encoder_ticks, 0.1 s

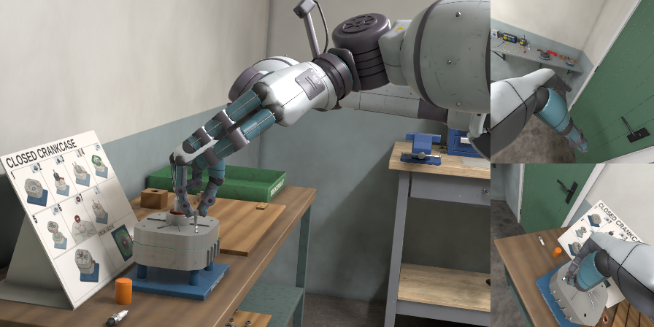R joints 118 25 -90 110 60 -70 60, 680 131 1029, -1 0 -100, 86 50 -1, 0, tips 22 45 153, 24 71 154, 9 55 79. L joints 78 114 -41 138 49 -78 153, 533 590 1235, 79 4 -61, 8 -100 4, 119, tips 21 14 152, 30 -130 154, 6 -130 154. Torso joints 439. Base. Camera 272 1553 1380, 21 -96 -17, -97 -23 7
3394,2335,1025,3304,2730,1251,2736,0,22,45,153,24,71,154,9,55,79,2939,3340,1579,3622,2610,1157,3790,119,21,14,152,30,-130,154,6,-130,154,439,0,0,2048

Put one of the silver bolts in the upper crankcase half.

3390,2335,1023,3304,2724,1253,2738,0,24,54,149,26,62,152,9,55,78,2939,3340,1579,3622,2610,1157,3791,119,21,13,152,30,-130,154,6,-130,154,439,0,0,2048
